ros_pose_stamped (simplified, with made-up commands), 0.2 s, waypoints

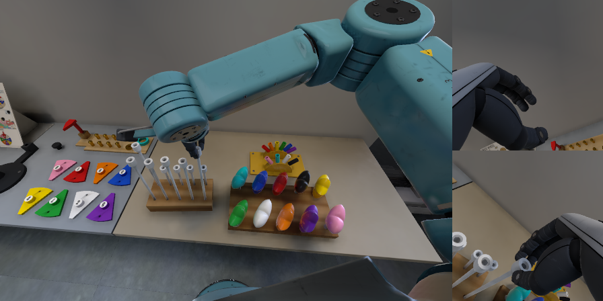R 425 -12 303, 1 1 -100, 95 -30 1, 11, tips 15 33 124, 24 59 125, 7 60 125. L 508 300 656, 35 0 -94, -94 0 -35, 36, tips 15 -21 124, 24 -72 125, 7 -72 125. Base. Head -13 48. Camera 125 -18 624, 65 -15 -74, -23 -97 0
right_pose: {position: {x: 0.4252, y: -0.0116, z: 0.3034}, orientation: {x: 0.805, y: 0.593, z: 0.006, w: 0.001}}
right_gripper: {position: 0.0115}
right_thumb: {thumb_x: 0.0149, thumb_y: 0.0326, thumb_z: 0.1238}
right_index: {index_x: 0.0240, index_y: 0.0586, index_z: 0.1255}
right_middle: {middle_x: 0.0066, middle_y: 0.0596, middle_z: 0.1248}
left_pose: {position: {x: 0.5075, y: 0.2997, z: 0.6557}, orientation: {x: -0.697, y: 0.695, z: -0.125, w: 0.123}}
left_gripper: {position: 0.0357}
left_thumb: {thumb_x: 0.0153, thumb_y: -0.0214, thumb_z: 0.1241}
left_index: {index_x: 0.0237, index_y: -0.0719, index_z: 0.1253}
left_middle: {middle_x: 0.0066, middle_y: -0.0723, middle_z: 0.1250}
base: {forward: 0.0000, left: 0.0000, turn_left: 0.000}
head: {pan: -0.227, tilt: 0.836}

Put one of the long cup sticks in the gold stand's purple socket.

right_pose: {position: {x: 0.4264, y: -0.0255, z: 0.3300}, orientation: {x: 0.808, y: 0.590, z: 0.011, w: -0.007}}
right_gripper: {position: 0.0000}
right_thumb: {thumb_x: 0.0170, thumb_y: 0.0463, thumb_z: 0.1196}
right_index: {index_x: 0.0222, index_y: 0.0501, index_z: 0.1227}
right_middle: {middle_x: 0.0060, middle_y: 0.0521, middle_z: 0.1220}
left_pose: {position: {x: 0.5076, y: 0.2997, z: 0.6556}, orientation: {x: -0.697, y: 0.695, z: -0.125, w: 0.123}}
left_gripper: {position: 0.0355}
left_thumb: {thumb_x: 0.0154, thumb_y: -0.0219, thumb_z: 0.1243}
left_index: {index_x: 0.0237, index_y: -0.0715, index_z: 0.1253}
left_middle: {middle_x: 0.0064, middle_y: -0.0715, middle_z: 0.1252}
base: {forward: -0.0003, left: -0.0001, turn_left: 0.000}
